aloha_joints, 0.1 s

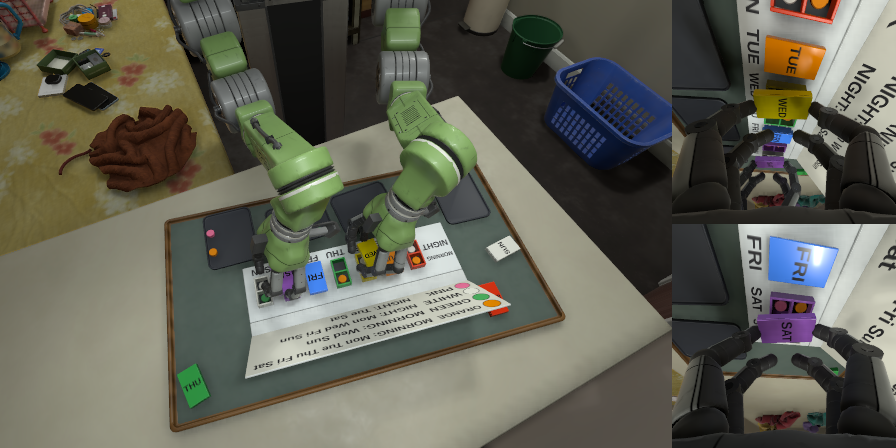R joints -14 10 46 60 92 156 107, 563 -161 74, 6 -32 -95, 98 18 0, 55, tips 18 -32 147, 18 39 147, -18 16 144, -18 -16 144. L joints -13 13 43 61 145 140 -24, 566 10 75, 4 -32 -95, 99 16 -1, 56, tips 18 34 146, 18 -38 146, -18 -19 144, -18 19 144. Torso joints 653. Base. Camera 810 -107 666, -48 12 -87, 23 97 0
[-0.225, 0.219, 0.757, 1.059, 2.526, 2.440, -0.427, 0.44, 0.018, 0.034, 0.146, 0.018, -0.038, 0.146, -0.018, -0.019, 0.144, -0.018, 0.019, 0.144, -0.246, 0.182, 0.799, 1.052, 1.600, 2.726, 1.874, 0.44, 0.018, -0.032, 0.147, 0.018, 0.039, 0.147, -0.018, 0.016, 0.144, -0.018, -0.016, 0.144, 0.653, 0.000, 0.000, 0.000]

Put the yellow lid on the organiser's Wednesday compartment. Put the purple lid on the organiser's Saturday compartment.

[-0.239, 0.250, 0.739, 1.014, 2.544, 2.427, -0.516, 0.32, 0.018, 0.022, 0.144, 0.018, -0.020, 0.143, -0.018, -0.020, 0.143, -0.018, 0.019, 0.143, -0.256, 0.254, 0.738, 1.005, 1.572, 2.761, 1.980, 0.32, 0.018, -0.021, 0.145, 0.018, 0.021, 0.144, -0.018, 0.016, 0.144, -0.018, -0.016, 0.144, 0.653, 0.000, 0.000, 0.000]
